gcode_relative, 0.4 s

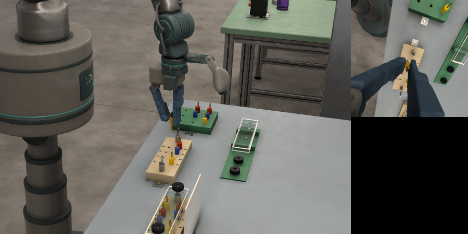R 459 -270 99, 2 0 -100, 99 -14 2, 10. Camera 601 -1638 752, -9 90 -43, 99 11 3

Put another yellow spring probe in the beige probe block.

G91 G1 X-2.8 Y-12.0 Z-25.9 A0.0 B0.0 C0.0 S8.1
